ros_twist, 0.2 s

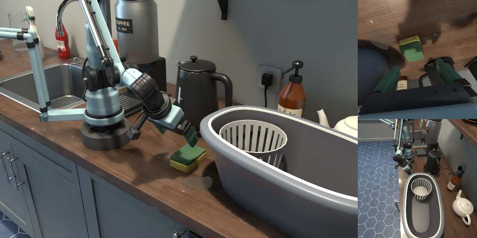R 184 214 104, -41 38 -83, -71 -70 3, 94. Camera 1012 140 572, -89 8 -45, 10 100 -1

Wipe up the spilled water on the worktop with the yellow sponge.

twist: {linear: {x: 0.021, y: 0.038, z: -0.075}, angular: {x: 0.04, y: -0.08, z: 0.20}}
gripper: {position: 0.094}
